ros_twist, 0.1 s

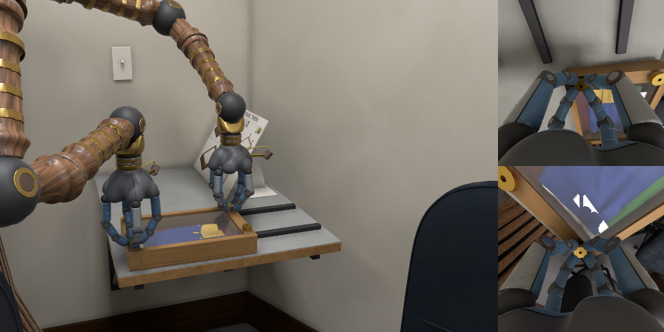R 304 -160 71, 0 0 -100, 3 -100 0, 22, tips 0 -21 178, 20 0 178, 0 20 178, -21 0 178. L 603 -23 71, 0 1 -100, 59 -81 0, 21, tips 0 21 178, 21 0 178, 1 -20 178, -20 0 178. Base. Camera 154 -1293 587, 35 89 -29, 93 -37 1

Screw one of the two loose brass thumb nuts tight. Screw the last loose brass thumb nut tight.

right_twist: {linear: {x: 0.000, y: 0.000, z: 0.000}, angular: {x: 0.00, y: -0.09, z: 0.33}}
right_gripper: {position: 0.024}
right_thumb: {thumb_x: 0.000, thumb_y: 0.000, thumb_z: 0.000}
right_index: {index_x: 0.000, index_y: 0.000, index_z: 0.000}
right_middle: {middle_x: 0.001, middle_y: 0.014, middle_z: 0.003}
right_ring: {ring_x: 0.000, ring_y: 0.000, ring_z: 0.000}
left_twist: {linear: {x: -0.001, y: -0.001, z: 0.006}, angular: {x: 0.01, y: 0.01, z: 0.32}}
left_gripper: {position: 0.023}
left_thumb: {thumb_x: 0.000, thumb_y: 0.000, thumb_z: 0.000}
left_index: {index_x: 0.000, index_y: 0.000, index_z: 0.000}
left_middle: {middle_x: 0.000, middle_y: 0.000, middle_z: 0.000}
left_ring: {ring_x: 0.000, ring_y: 0.000, ring_z: 0.000}
cmd_vel: {linear: {x: 0.000, y: 0.000}, angular: {z: 0.00}}
